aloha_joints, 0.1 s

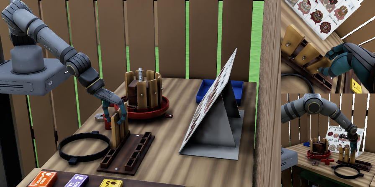R joints 66 60 42 77 -22 24 -31, 544 -302 121, 0 0 -100, 100 -3 0, 25, tips 13 20 105, 20 58 105, 6 59 106. Torso joints 577. Base. Camera 984 -1471 670, -27 90 -35, 96 27 -4
[1.157, 1.054, 0.738, 1.342, -0.377, 0.426, -0.548, 0.31, 0.013, 0.020, 0.105, 0.020, 0.058, 0.105, 0.006, 0.059, 0.106, 0.577, 0.000, 0.000, 0.000]

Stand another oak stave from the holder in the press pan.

[1.158, 1.053, 0.738, 1.343, -0.377, 0.426, -0.548, 0.19, 0.013, 0.025, 0.105, 0.020, 0.053, 0.105, 0.006, 0.053, 0.106, 0.577, 0.000, 0.000, 0.000]
